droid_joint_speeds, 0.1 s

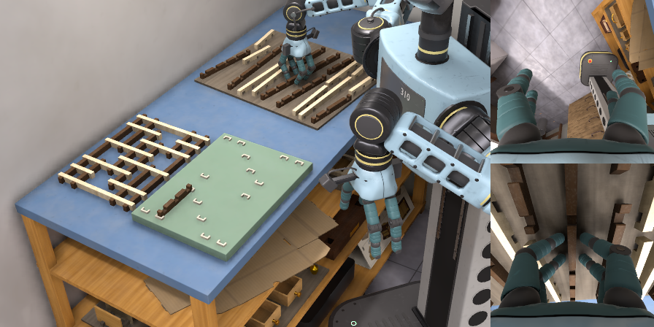R joints 83 138 -100 108 -89 74 34, 125 -615 824, 0 0 -100, -44 90 0, 20, tips 19 -18 131, 19 18 131, -19 18 131, -19 -18 131. L joints 140 78 -106 118 -64 115 -46, 341 329 1086, 0 0 -100, 0 -100 0, 112, tips 19 65 131, 19 -65 131, -19 -65 131, -19 65 131. Torso joints 621. Base. Camera 770 1152 1911, -20 -77 -60, -95 29 -6

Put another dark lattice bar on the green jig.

[0.00, 0.00, 0.00, 0.00, 0.00, 0.00, 0.00, 0.89, 0.000, 0.000, 0.000, 0.000, 0.000, 0.000, 0.000, 0.000, 0.000, 0.000, 0.000, 0.000, 0.00, 0.00, 0.00, 0.00, 0.00, 0.00, 0.00, 0.00, 0.000, 0.000, 0.000, 0.000, 0.000, 0.000, 0.000, 0.000, 0.000, 0.000, 0.000, 0.000, 0.000, 0.000, 0.000, 0.00]
